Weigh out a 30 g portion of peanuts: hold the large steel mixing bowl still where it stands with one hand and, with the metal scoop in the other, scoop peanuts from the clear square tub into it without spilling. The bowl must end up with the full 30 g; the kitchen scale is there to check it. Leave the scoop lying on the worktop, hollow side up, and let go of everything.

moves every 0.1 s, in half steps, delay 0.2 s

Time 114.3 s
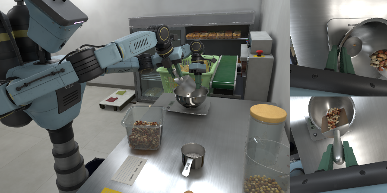C523 R530575473538588529587477455022e449541414 L563607515498593463440469426008e493576548

R513510501490486487500
R514512503487484484500
R514512503486482482500
R513508505488480482500
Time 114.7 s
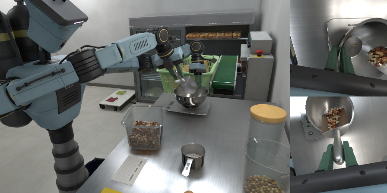C523 R532577473542587527588468465022e449542414 L563607515498593463440469426008e493576548

R513504505488480482500
R512500509486482482500
R511500511486482482500
R510498513487480484500
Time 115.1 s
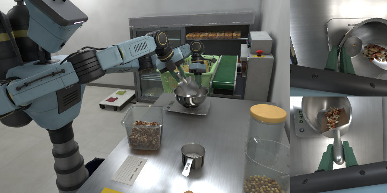C523 R535579474550583524586453482022e450543414 L563607515498593463440469426008e493576548

R508498512487480484500
R506496511488480482500
R506494511488480482500
R507494509485480483500
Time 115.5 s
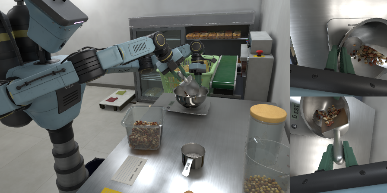C523 R537579477557579523581441500022e450543415 L563607515498593463440469426008e493576548

R505496510485480483500
R503494510485480483500
R503492510486480486500
R501494509486480486500
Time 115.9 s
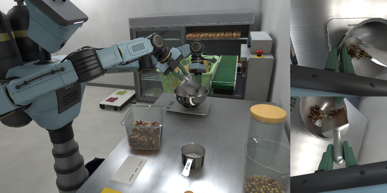C523 R538578479563574524571433519022e449542414 L563607515498593463440469426008e493576548

R499494508484480485500
R498496506485480483500
R497496503489480485500
R495498502489478485500
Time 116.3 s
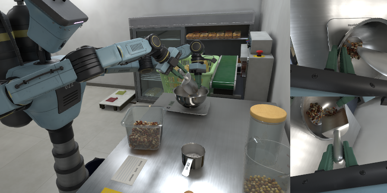C523 R538576481567570525561429536022e449541414 L563607515498593463440469426008e493576548

R493500502490478483500
R493502502492478482500
R493502502494478483500
R491506501495480481500
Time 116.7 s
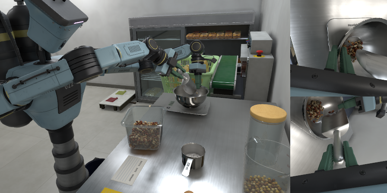C523 R537576481571563532542426552022e449540409 L563607515498593463440469426008e493576548

R489508500495480479500
R488508502497480480500
R488508502497480480500
R488508502498482478500
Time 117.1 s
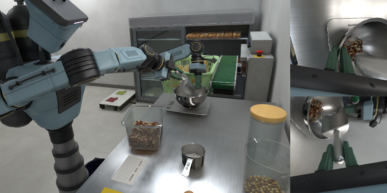C523 R535577482574554541522424561022e449540401 L563607515498593463440469426008e493576548

R488508504496482477500
R489506506496482477500
R489506506496482477500
R490506505497484480500
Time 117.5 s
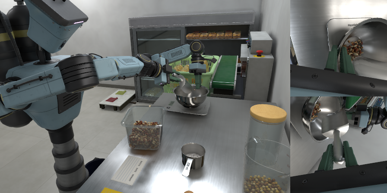C523 R532579482576542550500423564022e449543395 L563607515498593463440469426008e493576548

R492506503497486481500
R494504504498490484500
R497502503500494489500
hold
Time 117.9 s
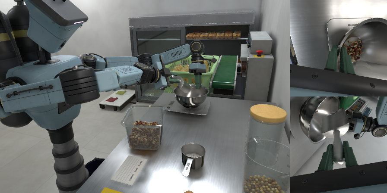C523 R530581484575532558481427565022e450550390 L563607515498593463440469426008e493576548

hold
R500500500500500500500
hold
hold
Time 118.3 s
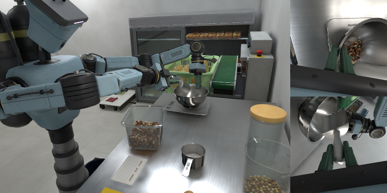C523 R530581484575530559478427565022e450553389 L563607515498593463440469426008e493576548

hold
R499498497503502503500
R500498496504506506500
R502496490509512510500e497490501
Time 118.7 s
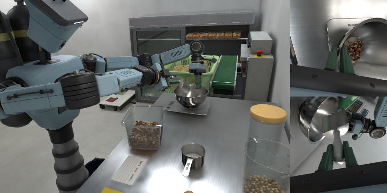C523 R530581484575530559478427565022e450553389 L563607515498593463440469426008e493576548

R501496487513516516500e497488501
R500498485513518520500e498492499
R500496483515520521500e499498497
R498498482517522522500
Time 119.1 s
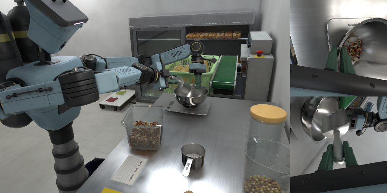C523 R530581481577534554492421561022e450551389 L563607515498593463440469426008e493577548

R498498484519522523500
R496498488519520523500
R494498487520520521500
R494498487520520521500
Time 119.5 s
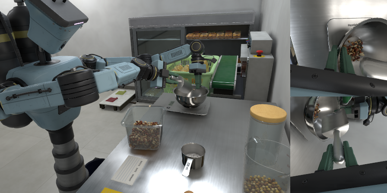C523 R530580478579541546515415550022e449551388 L563607515498593463440469426008e493577548

R494500487520520521500
R494500487520520521500
R494500489522520521500
R492502488522520521500
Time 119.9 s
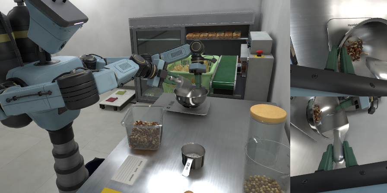C523 R528580475578547540536413533022e450552388 L563607515498593463440469426008e493577548

R492502488520520521500
R489502489520520521500
R489502489522520521500
R489504489522518521500
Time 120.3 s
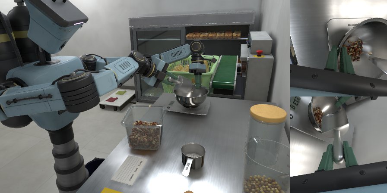C523 R526581472576554536554417512022e450553387 L563607515498593463440469426008e493577548

R489504489522518521500
R487504489522520520500
R485504488522518520500
R485506488522518521500
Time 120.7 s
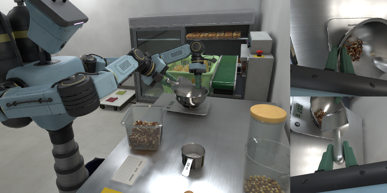C523 R524581470571561535567427490022e450555386 L563607515498593463440469426008e493577548

R486506486522518521500
R484506487522518521500
R482506484522518521500
R484506487522518521500
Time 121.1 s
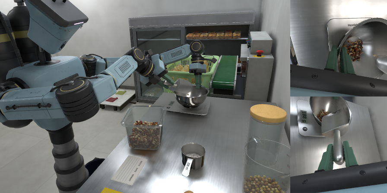C523 R521583467566566536575442469022e449558383 L563607515498593463440469426008e493577548

R484506485522518520500
R482506484521514519500
R482504484518512516500
R484502485511510511500
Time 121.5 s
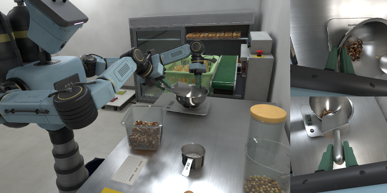C523 R517584464560570539577461450022e448561380 L563607515498593463440469426008e493577548

R484500485506506507500
R485500483502502505500
R485500483
R486498486
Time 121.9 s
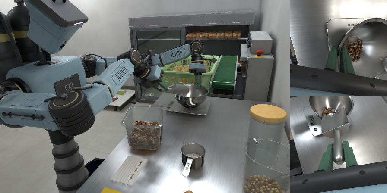C523 R513585461558571541576471443022e447563376 L563607515498593463440469426008e493577548

R488496487
R489496489e492486486
R491496490e492490486
R494496493
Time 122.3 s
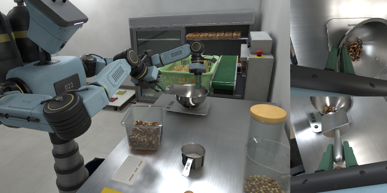C523 R510584458557571541577471443022e445563372 L563607515498593463440469426008e493577548

R497498497
hold
R498500499
hold
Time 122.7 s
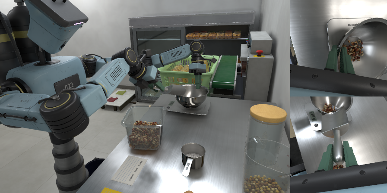C523 R509583456557572541577471443022e444562370 L563607515498593463440469426008e493577548

hold
R500494500503504499500
R499488502503510499500
R500480504505516498500
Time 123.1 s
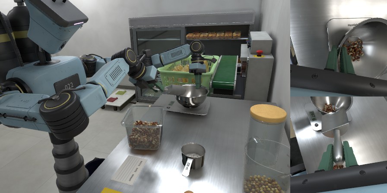C523 R509583456557571540577471443022e444562370 L563607515498593463440469426008e493577548

R501478509508524497500 L500500500500500500524
R499484513510530495500
R499490514510532495500
R500496515510532495500
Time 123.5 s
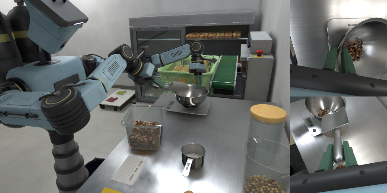C523 R509579457564569534567473431022e445560372 L563607515498593463440469426019e493577548

R500498515510534495500
R500500515510534495500
R500500515510534495500
R500502515510534495500 L499494502
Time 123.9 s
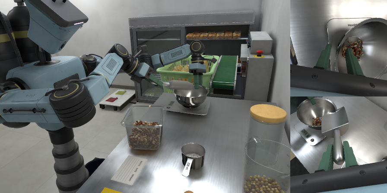C523 R509579461573564522546477414022e448559378 L563607515498593463440469426032e493577548

R498506516510534495500 L500486506
R497514518510532495500 L497472512
R497524518510532495500 L494460515
R496534520510534495500 L484448519
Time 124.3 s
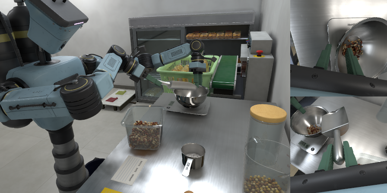C523 R509580464579561507521483404022e451558388 L563605516498593463440469426032e493576548

R496540522510534495500e509506559 L473438524
R495542524510534495500e505494558 L467436528
R496542522510532495500e503494559 L464440525e484472535
R495546519509530495500e501510552 L472456517e486472531
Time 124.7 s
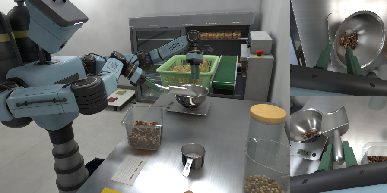C523 R508587469580559490495491401022e453561399 L558592521498593463440470426032e492572551

R494550515508526497500 L482472512e489480522
R497558512505518498500 L491486505e494486509
R500562506503508499500
R499564502503504499500
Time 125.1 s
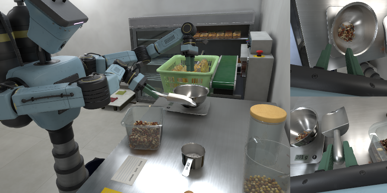C523 R507598473578558477473497404022e453563411 L553584524498593463440470426032e489567558

R499560502
R497554501
R497544501
R496536500
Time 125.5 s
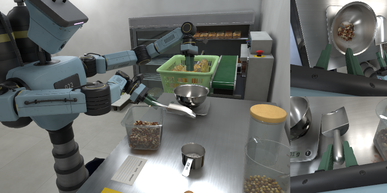C523 R507612473578557475470499404022e453571414 L553584524498593463440470426032e489566558

R493532502
R493530502
R493528502
R496524500
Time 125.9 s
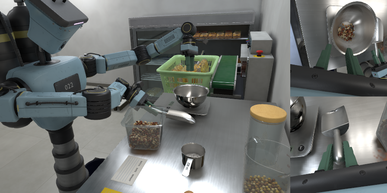C523 R506620474579556475471499404022e453575415 L553584524498593463440470426032e489566558

R496520500e497524503
R497514501e496524499
R500508500e496522499
R500504500e498512499
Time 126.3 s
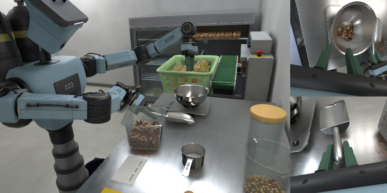C523 R505625474578557475471498404022e452579415 L553584524498593463440470426032e489566558

hold
hold
L500500500
R500502500502500501518
hold
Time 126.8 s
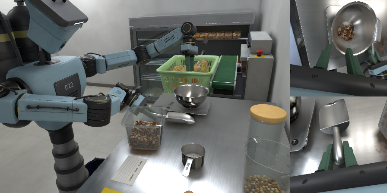C523 R505625474578557475471498404022e452582415 L553584524498593463440470426032e489566558

hold
hold
R500498500
R497492501
